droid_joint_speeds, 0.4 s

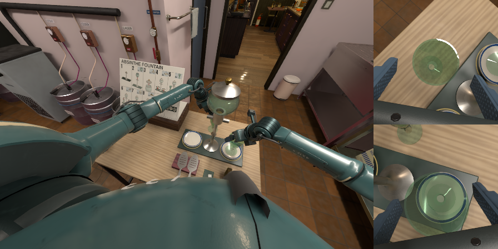R joints 59 33 -80 95 -130 63 34, 522 -82 134, 38 23 -90, 52 -86 0, 98. L joints 58 16 -54 57 -113 65 -33, 637 70 164, 27 -46 -85, -86 -51 0, 102. Torso joints 496. Base. Head 20 49. Camera 103 27 642, 62 23 -75, 35 -94 0

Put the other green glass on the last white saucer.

[0.01, 0.02, 0.01, 0.04, 0.00, 0.02, 0.01, 0.11, 0.00, -0.03, -0.01, -0.05, 0.00, -0.02, -0.02, 0.07, 0.000, 0.000, 0.000, 0.000, 0.00, 0.00]
